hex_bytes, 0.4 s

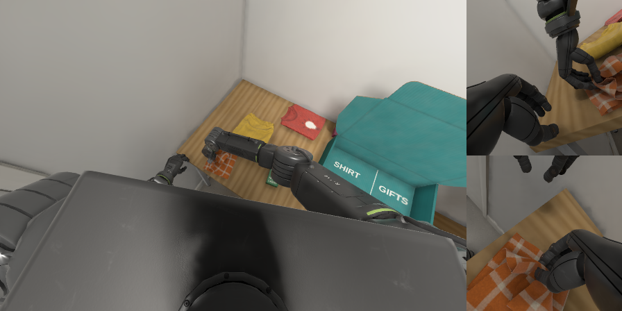R -96 712 300, 31 94 -15, -84 35 41, 0, tips 14 38 102, 17 50 105, 3 49 104, -11 45 102, -23 46 92. L -215 664 252, 19 90 40, -25 44 -86, 19, tips 13 -23 104, 17 -55 105, 4 -55 105, -10 -55 102, -23 -58 92. Base. Camera 1538, 0 91 41, 100 0 0

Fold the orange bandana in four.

8058A57DA5DE8077FCCED7E56AB8628058CB8348018738218008817FF7FF86B800800800800800800800C1B800800800800800800800800800800800800800800800800800800
